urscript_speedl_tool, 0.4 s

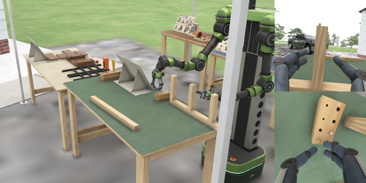R 165 915 2286, 3 97 -25, 76 -18 -62, 13, tips 0 -15 146, 12 15 147, -12 14 146. L 458 869 2066, -82 -26 -52, -53 -1 85, 59, tips 0 39 145, 12 -38 147, -12 -38 147. Base. Camera 1815, 0 38 92, 100 0 0

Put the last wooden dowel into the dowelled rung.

speedl(in_tool([0.001, -0.001, 0.010, 0.00, 0.00, 0.00]), a=5) # right
rq_move(229) # right
set_thumb([0.000, 0.000, 0.000]) # right
set_index([0.000, 0.000, 0.000]) # right
set_middle([0.000, 0.000, 0.000]) # right
speedl(in_tool([0.000, 0.000, 0.000, 0.00, 0.00, 0.00]), a=5) # left
rq_move(135) # left
set_thumb([0.000, 0.000, 0.000]) # left
set_index([0.000, 0.000, 0.000]) # left
set_middle([0.000, 0.000, 0.000]) # left
set_base([0.000, 0.000, 0.000])
